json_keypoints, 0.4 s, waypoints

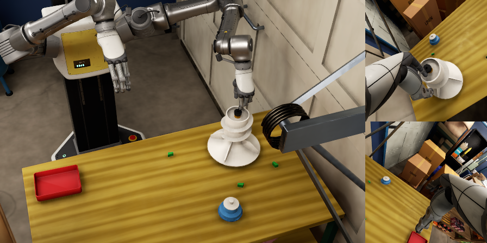R 614 12 528, 0 0 -100, 100 0 0, 104, tips 9 -10 133, 25 112 135, 7 113 135, -11 113 131. L 566 478 228, -21 3 -98, -97 10 21, 24, tips 14 -22 134, 15 -77 135, 7 -47 80, -11 -43 71. Base. Camera 1828 -245 1544, -66 26 -70, 35 94 1
{"right": {"points": [614.1, 12.5, 647.7, 552.0, 12.2, 527.8, 675.7, 12.3, 527.6], "thumb": [8.8, -10.0, 133.1], "index": [24.9, 112.2, 134.9], "middle": [6.5, 112.7, 135.3], "ring": [-11.4, 113.1, 131.3]}, "left": {"points": [591.0, 474.7, 345.6, 545.0, 480.0, 232.8, 587.3, 475.5, 223.7], "thumb": [14.0, -22.2, 133.6], "index": [15.5, -76.8, 135.4], "middle": [7.1, -47.1, 80.3], "ring": [-10.7, -43.2, 71.2]}, "base": [0.0, 0.0, 0.000]}

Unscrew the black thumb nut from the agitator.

{"right": {"points": [614.4, 11.4, 647.5, 552.4, 11.3, 527.6, 676.1, 11.3, 527.5]}, "left": {"points": [590.0, 448.4, 345.5, 544.3, 456.8, 232.8, 585.4, 449.7, 223.7], "thumb": [14.0, -22.6, 133.6], "index": [16.7, -76.4, 135.3], "middle": [7.1, -47.3, 79.9], "ring": [-10.8, -43.2, 71.3]}, "base": [0.0, -0.1, -0.001]}
